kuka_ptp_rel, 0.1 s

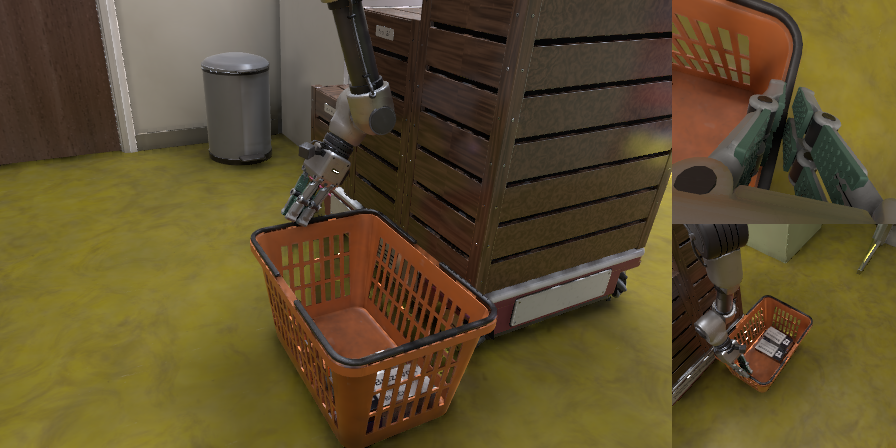R joints 110 114 83 -14 -50 -8, 91 -488 258, 0 -55 -83, -100 0 0, 10. Camera 980 -853 742, -79 40 -47, 44 90 3

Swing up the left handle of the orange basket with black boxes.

PTP_REL {A1 0.01, A2 0.05, A3 -0.02, A4 0.02, A5 0.02, A6 -0.02}
GRIP(8.3)
